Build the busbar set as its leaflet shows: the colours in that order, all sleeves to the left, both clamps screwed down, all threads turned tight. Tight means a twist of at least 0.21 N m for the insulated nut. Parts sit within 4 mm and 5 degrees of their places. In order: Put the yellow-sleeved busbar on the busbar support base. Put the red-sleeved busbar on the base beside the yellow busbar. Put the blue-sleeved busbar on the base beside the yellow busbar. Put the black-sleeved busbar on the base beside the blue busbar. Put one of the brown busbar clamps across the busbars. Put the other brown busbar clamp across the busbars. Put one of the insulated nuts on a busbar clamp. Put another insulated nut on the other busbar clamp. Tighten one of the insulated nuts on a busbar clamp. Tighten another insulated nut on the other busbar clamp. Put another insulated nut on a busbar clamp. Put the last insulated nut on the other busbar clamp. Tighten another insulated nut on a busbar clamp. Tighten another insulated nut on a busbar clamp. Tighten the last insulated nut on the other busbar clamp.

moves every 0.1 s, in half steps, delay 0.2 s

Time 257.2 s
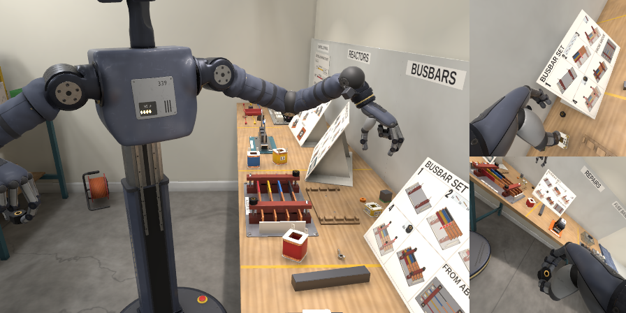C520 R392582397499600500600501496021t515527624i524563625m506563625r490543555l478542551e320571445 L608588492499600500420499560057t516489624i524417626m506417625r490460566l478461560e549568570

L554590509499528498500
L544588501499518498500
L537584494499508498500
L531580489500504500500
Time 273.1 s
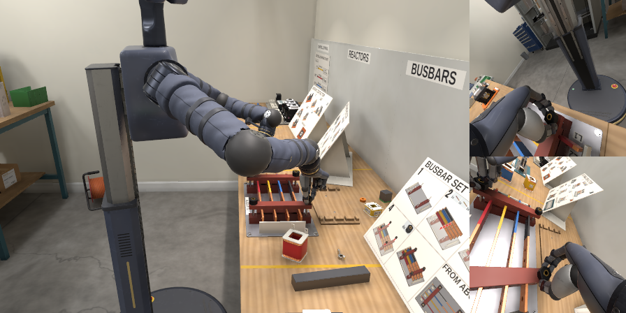C520 R556628498500600499558501581019t514528624i523563625m505561624r490543555l478542551e504558412 L512628552496600499578504563020t516473625i524437626m506438625r489457556l478459551e487576622

R500502500501596497500 L496500501501570502500
R502502499501600497500 L498500501503528501500e518482480
R502500499499570498500
R501500502499528498500 Lt500482495
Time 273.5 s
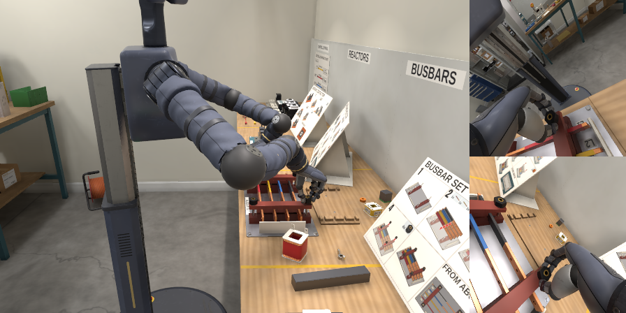C520 R556628497500600500596500528019t514528624i523563625m505561624r490543555l478542551e503570417 L511628552496600501600504507020t516474625i524438626m506439625r489457556l478459551e496570613

hold
R502500499
Rt505513497i499492498m501498500 L497502499t501485496i499510497
R503500501497498499500t502505499i500496499m500499500 L497502499500498500500t500494499i500504499m500501500
